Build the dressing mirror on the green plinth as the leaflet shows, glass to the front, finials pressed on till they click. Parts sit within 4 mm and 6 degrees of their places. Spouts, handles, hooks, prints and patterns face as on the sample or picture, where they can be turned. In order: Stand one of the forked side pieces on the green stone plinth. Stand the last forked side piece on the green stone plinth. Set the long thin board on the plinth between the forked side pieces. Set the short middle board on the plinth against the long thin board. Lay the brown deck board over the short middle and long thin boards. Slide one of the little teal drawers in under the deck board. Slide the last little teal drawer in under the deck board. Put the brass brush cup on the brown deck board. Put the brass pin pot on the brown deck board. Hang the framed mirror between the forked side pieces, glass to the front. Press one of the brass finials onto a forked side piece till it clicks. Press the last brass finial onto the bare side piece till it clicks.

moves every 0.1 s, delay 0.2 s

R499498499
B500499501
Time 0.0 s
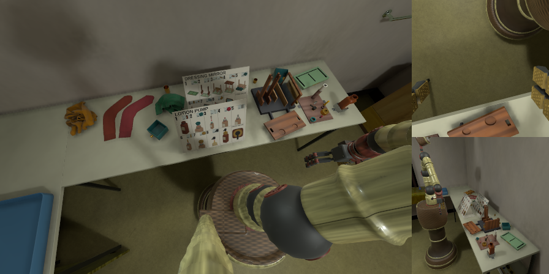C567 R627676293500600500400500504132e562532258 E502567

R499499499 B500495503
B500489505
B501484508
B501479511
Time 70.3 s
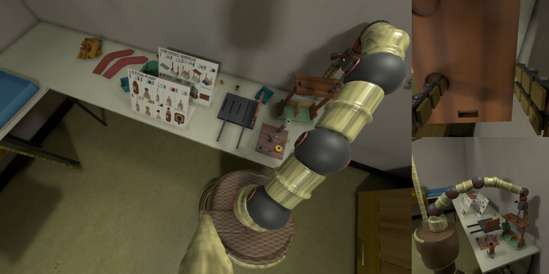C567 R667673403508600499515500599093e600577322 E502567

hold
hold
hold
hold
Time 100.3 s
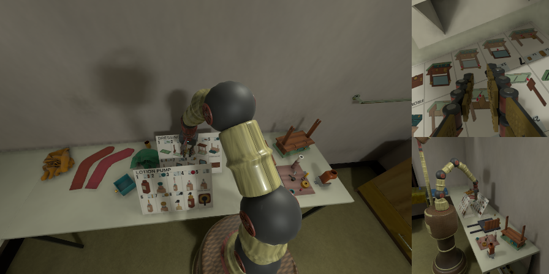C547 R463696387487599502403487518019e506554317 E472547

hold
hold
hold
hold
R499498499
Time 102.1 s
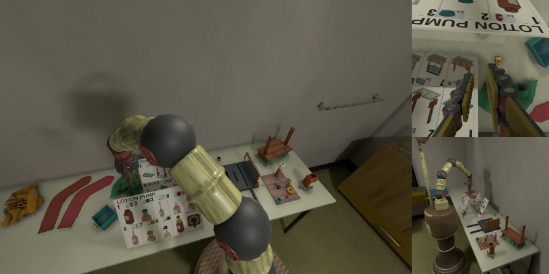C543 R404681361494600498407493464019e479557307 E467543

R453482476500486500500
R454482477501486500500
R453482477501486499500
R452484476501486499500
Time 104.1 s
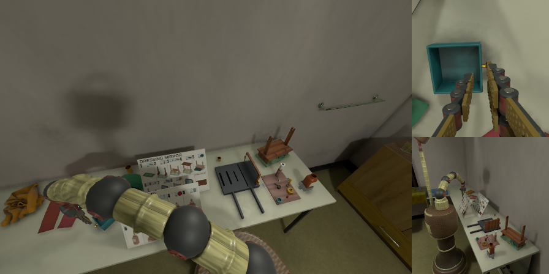C543 R346723333500600499442499419019e435605302 E467543

hold
hold
hold
hold
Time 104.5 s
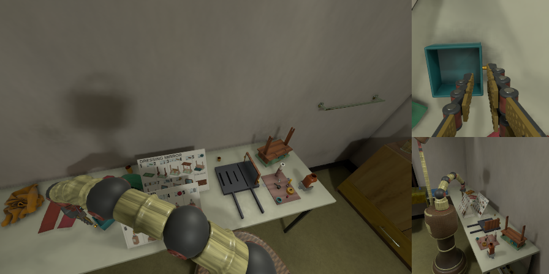C543 R346725333500600499442499419019e434605302 E467543

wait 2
R501507500
R499517501
R499522500
R499519500
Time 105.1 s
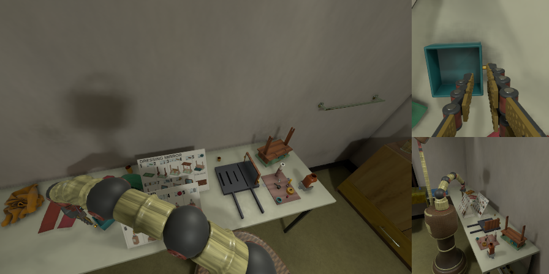C543 R346726334500600499442499419019e434606303 E467543

R501514500
R502509500
R502507500
R502507499
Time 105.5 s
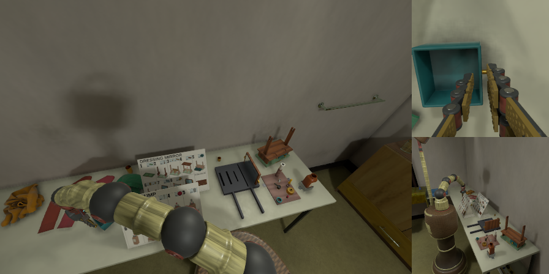C543 R345735334500600499442499419019e433613303 E467543

hold
hold
R501497500500500500481
hold
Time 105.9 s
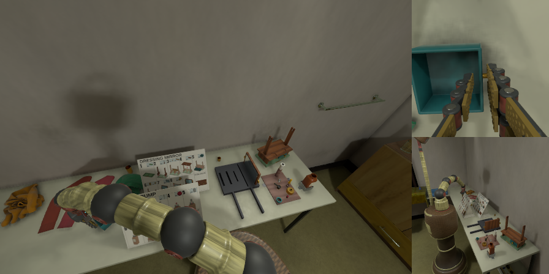C543 R345739334500600499442499419019e432616303 E467543

hold
hold
hold
R502498499
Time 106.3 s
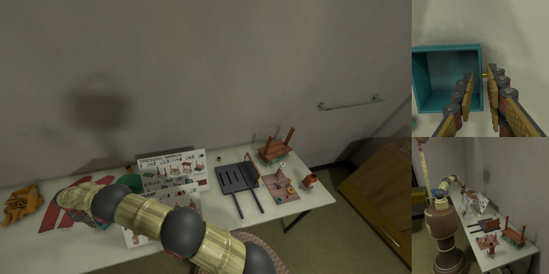C543 R345738334500600499442499419018e432616303 E467543

hold
hold
hold
hold
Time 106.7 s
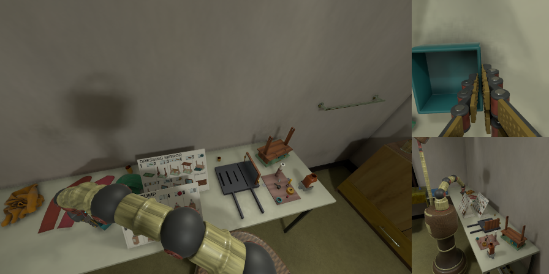C543 R345739334500600499442499419005e432616303 E467543

R502497500
R502492500
R502486500
R501478500
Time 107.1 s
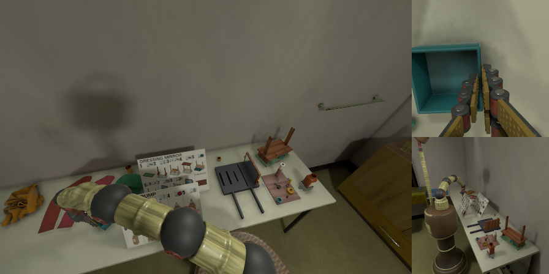C543 R345739334500600499442499419004e432616303 E467543

R501474499
R502481499
hold
hold
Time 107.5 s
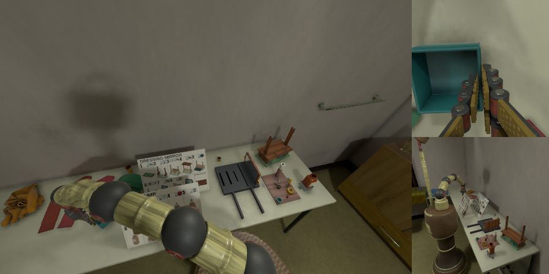C543 R345732334500600499442499419004e433611303 E467543

hold
R501484500
R502468499
R501448499
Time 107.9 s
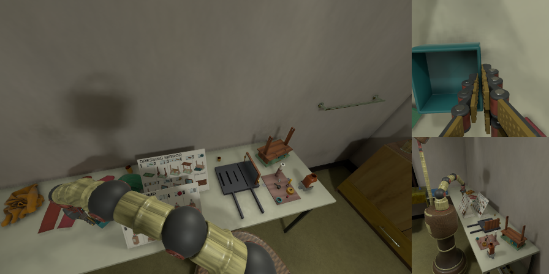C543 R345730334500600499442499419004e433610303 E467543

R502438499
R501430500
R502429500
R502430500
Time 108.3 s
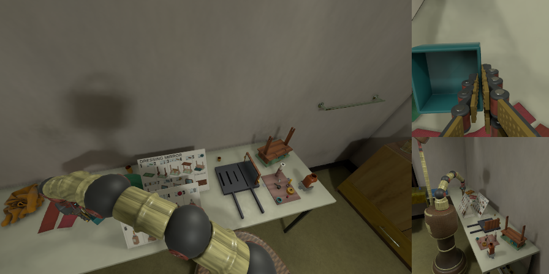C543 R345712334499600499442499419004e437599301 E467543

R502430500
R507430501
R515432503500499500500
R530440508500497500500
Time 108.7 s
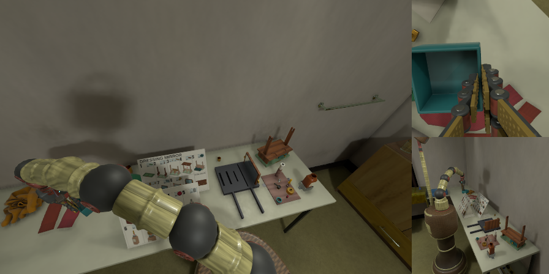C543 R345684334499600499442499419004e442586300 E467543

R544451512500495499500
R557469516500494499500
R564485518500493499500
R567497519500493499500
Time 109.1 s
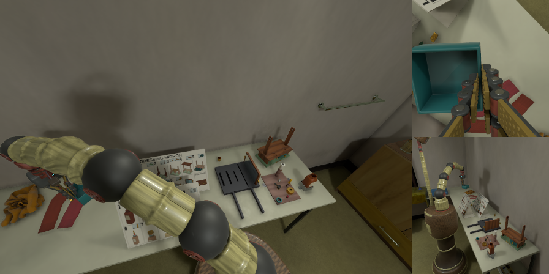C543 R354662336499600499444499417004e454569299 E467543

R566501519500492499500
R566504518500492499500
R567504518500493499500
R567503518501493499500
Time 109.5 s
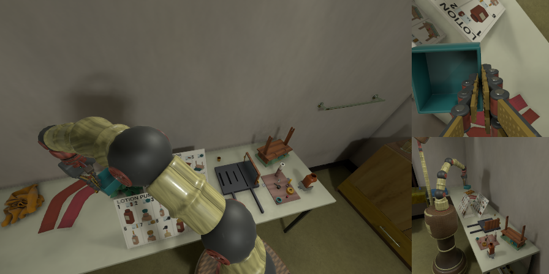C543 R382657344499600499454499411004e472555298 E467543

R567503519501492499500
R567504519500492498500
R567504519500493498500
R567504519500493499500
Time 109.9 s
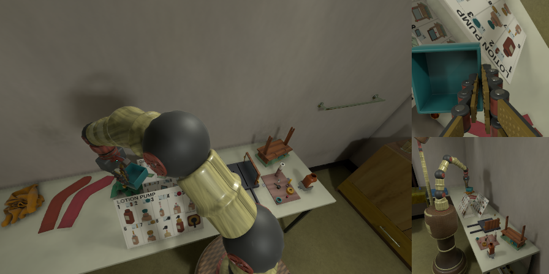C543 R409659352499600500464499407004e489547296 E467543

R567503519501493499500
R567504519501493499500
R567504519501492499500
R567504519500492499500
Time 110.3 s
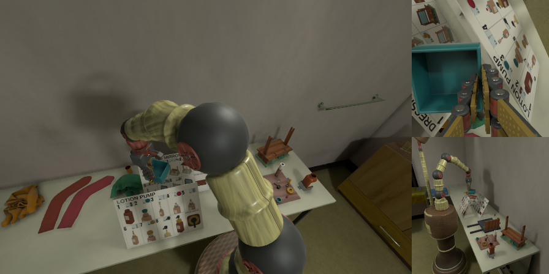C543 R437661359499600499474499403004e503542294 E467543

R567504519500493499500
R567504519501493499500
R567504519501493499500
R567504519501493498500
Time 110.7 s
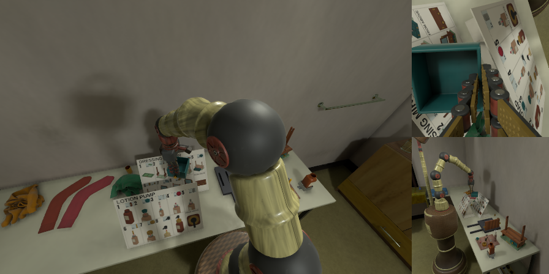C543 R464664367499600499485499401004e513540292 E467543

R567504519501493498500
R567504519500492498500
R567504520500492499500
R566504520501493499500
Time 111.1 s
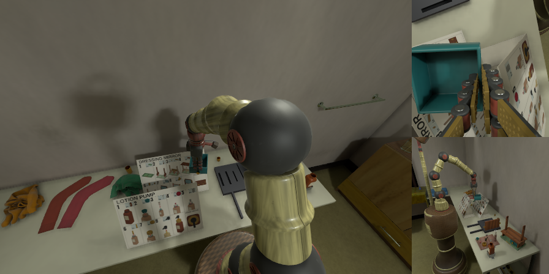C543 R491666375499600500495500400004e521539292 E467543

R566504520501493499500
R567504519501493498500
R567504518501493498500
R566504519501492499500
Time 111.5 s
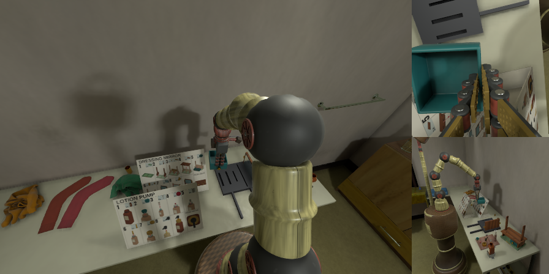C543 R519668382499600500506500400004e526540296 E467543

R566504519501492499500
R566504519501493499500
R566504518501493498500
R563504517501493498500
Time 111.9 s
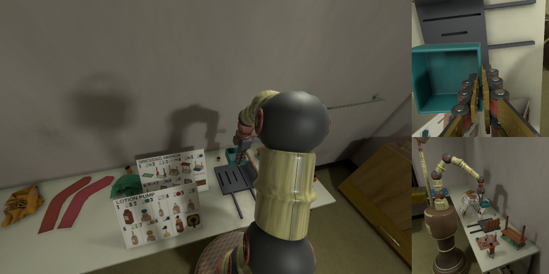C543 R546671390499600500517500402004e534543304 E467543

R559503517501493499500
R548502514501495499500
R535501510501496499500
R519500504
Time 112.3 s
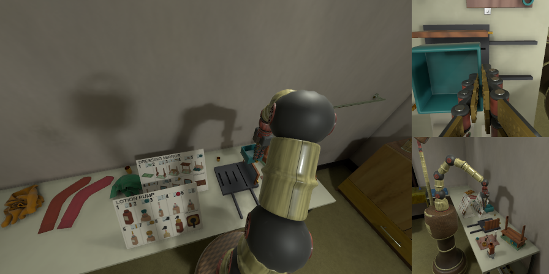C543 R572673397500600500527500404004e544547313 E467543

hold
R500498499500500499500
hold
R500498500
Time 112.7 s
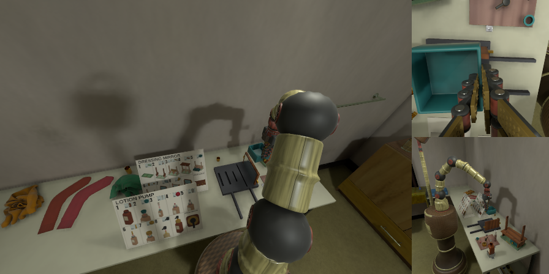C543 R582674399500600501531501405004e547550316 E467543

hold
hold
R499498497
R498498497
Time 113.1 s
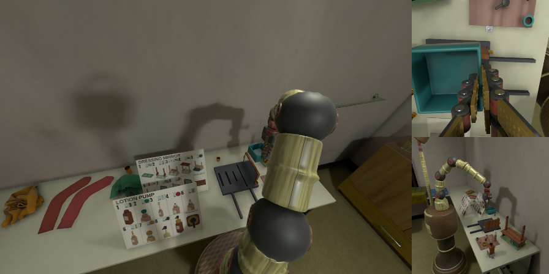C543 R582674400501600500531500405004e548550316 E467543

hold
hold
hold
R511499502501499500500
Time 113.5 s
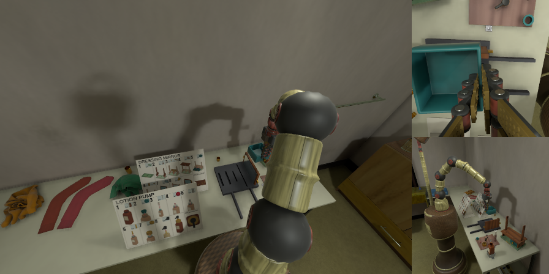C543 R581674400501600500531500405004e548550316 E467543

R524500505501497500500
R538501509500496500500
R547502513500495500500
R551502514501494500500
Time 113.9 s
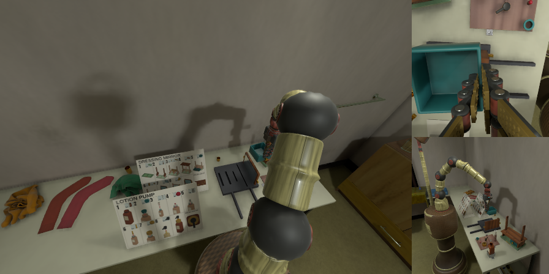C543 R587674401501600501533500405004e551551318 E467543

R551502513501494499500
R550502512501495499500
R550501513501495499500
R550504513501494499500
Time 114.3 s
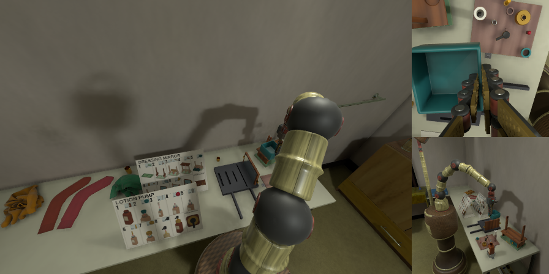C543 R607676406500600500540500408004e561558325 E467543

R550506513501494499500
R548513512501494499500
R545520512501495499500
R538531510501496499500
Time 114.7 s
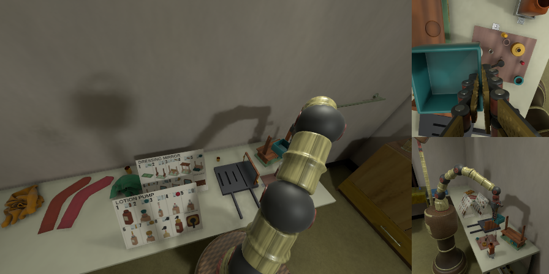C543 R628678412500600500548500412004e573568332 E467543

R530539508501497499500
R519545505501498499500
R511548502501498499500
R504551500
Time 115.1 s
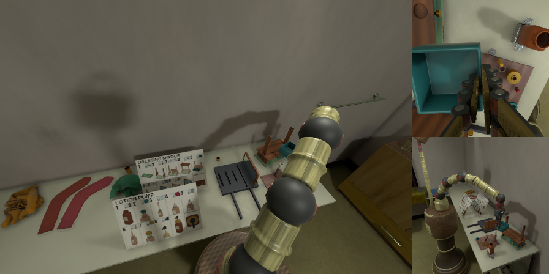C543 R645691417500600500553500415004e584584339 E467543

R500552499
R498552498
R498550498
R499541499
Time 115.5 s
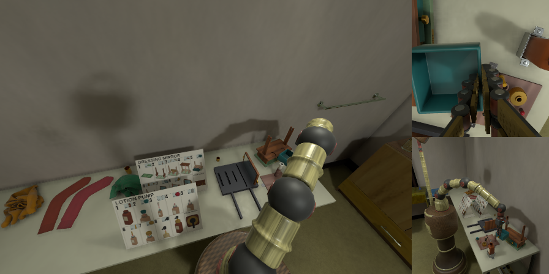C543 R648713418501600501555500416004e589597344 E467543

R499529499
R498513498
hold
hold
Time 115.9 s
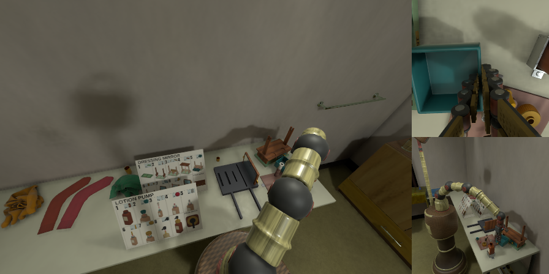C543 R648731418501600501555500416004e591607346 E467543

R499498498
hold
hold
R498498499
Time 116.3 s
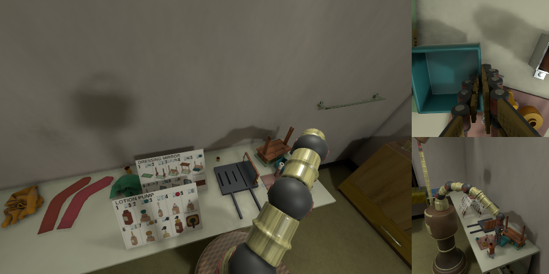C543 R648732418501600501555500416004e591608347 E467543

R496498500
R494498500
R494497500
R494498500
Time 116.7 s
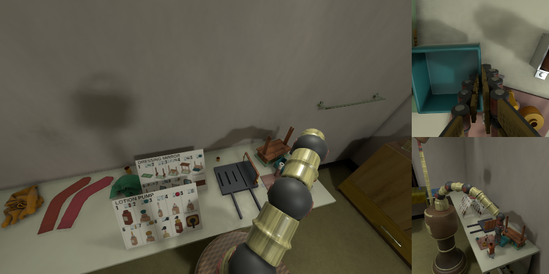C543 R647733418501600501554500416004e591608347 E467543

R494498501
R494498501500500501500
R494498501
R495498501
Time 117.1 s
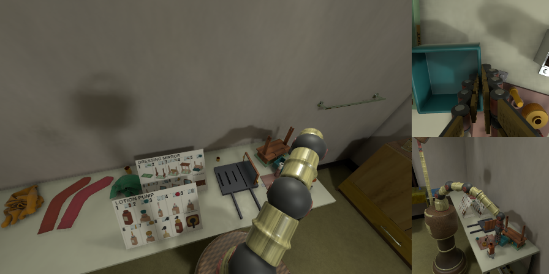C543 R645733419501600501555500416004e590607347 E467543

R495498502
R496497503
R496497503
R496497503
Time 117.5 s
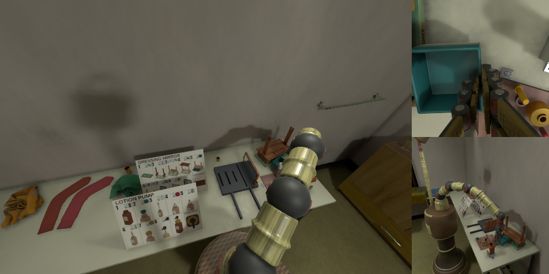C543 R643733420500600501555500416004e589607348 E467543

R496498503
R496498503
R495498503501501500500
R495497503
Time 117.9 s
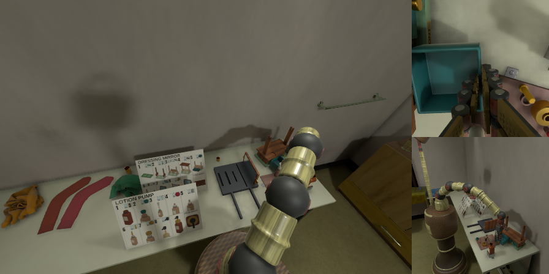C543 R641733422500600501554500416004e588608349 E467543

R496498503
R497497503
R497498503
R496498503500501500500
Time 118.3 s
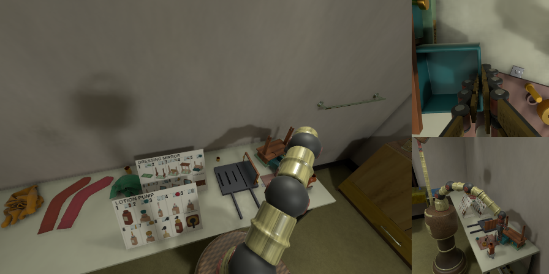C543 R640733424500600501554501416004e587608350 E467543

R495498501500503500500
R494498500500505500500
R494497500500506500500
R494498500500506500500
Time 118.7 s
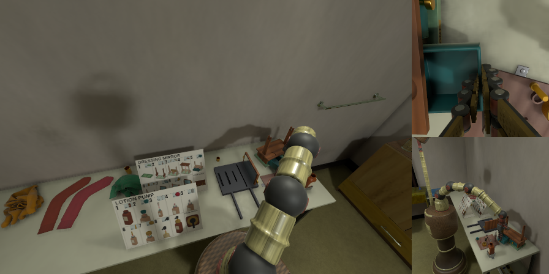C543 R638733426500600501552501415004e586609351 E467543

R494498500501506500500
R495498499
hold
hold
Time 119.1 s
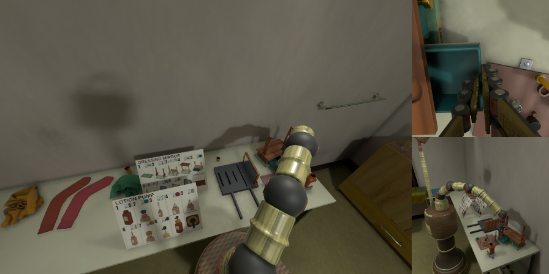C543 R636733426500600501544501410004e585608351 E467543

hold
R497498505
R495498510
R493498513
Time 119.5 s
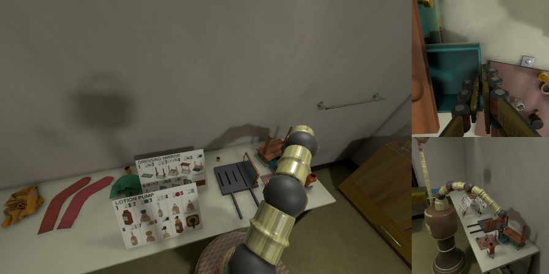C543 R635733426500600501544501410004e585608351 E467543

R493498512
R494498510
R495499508500500500510
R496499504500500500507
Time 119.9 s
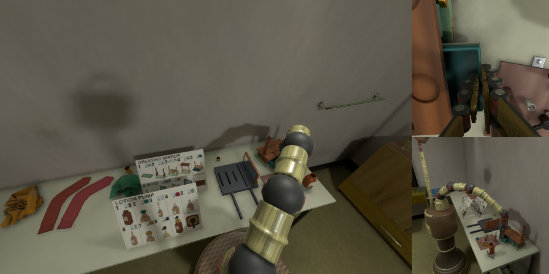C543 R633733432500600501544501410004e583611354 E467543

hold
hold
hold
hold
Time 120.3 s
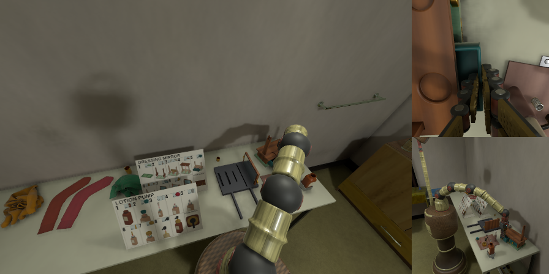C543 R632733434501600501544500410008e583612355 E467543

hold
hold
R500488497
R502480495502500501500
R506483486508500504500
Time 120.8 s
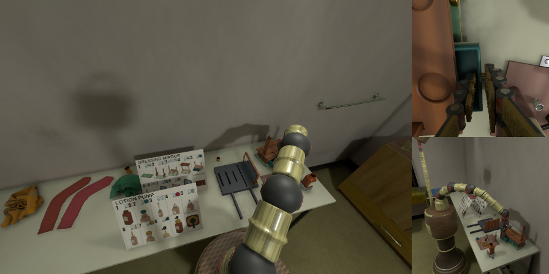C543 R632733434500600501544501410013e583612355 E467543

R510497476513500507500
R512508473514500507500
R511514478512500506500
R505520486507500504500
